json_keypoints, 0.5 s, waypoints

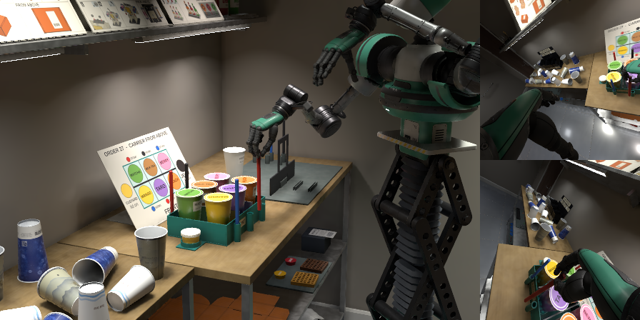R 516 -95 269, 20 4 -98, 97 16 20, 5, tips 17 43 121, 24 62 125, 7 63 126, -10 40 66, -21 39 59. L 412 179 530, 0 0 -100, -100 0 0, 96, tips 15 12 123, 21 -106 124, 4 -106 125, -13 -107 122, -28 -104 102. Base. Camera 1235 1631 754, -34 -90 -26, -94 35 -1
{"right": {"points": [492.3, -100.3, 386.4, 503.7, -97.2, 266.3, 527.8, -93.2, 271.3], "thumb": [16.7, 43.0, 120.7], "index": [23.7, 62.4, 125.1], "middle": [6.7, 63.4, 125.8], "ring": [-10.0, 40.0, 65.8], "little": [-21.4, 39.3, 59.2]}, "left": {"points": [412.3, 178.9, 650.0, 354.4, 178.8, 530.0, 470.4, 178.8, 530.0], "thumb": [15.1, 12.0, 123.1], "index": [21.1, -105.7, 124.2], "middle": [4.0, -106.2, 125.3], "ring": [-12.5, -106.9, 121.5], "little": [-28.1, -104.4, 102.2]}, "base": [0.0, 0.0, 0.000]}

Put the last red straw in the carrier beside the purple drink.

{"right": {"points": [507.1, -138.5, 372.1, 520.8, -135.1, 252.5, 540.2, -131.9, 256.5], "thumb": [15.9, 46.5, 119.4], "index": [23.8, 62.6, 125.0], "middle": [6.5, 59.7, 124.5], "ring": [-10.0, 40.1, 65.6], "little": [-21.1, 39.4, 58.6]}, "left": {"points": [412.3, 178.6, 650.0, 354.4, 178.5, 530.0, 470.4, 178.6, 530.0]}, "base": [0.0, -0.2, -0.001]}
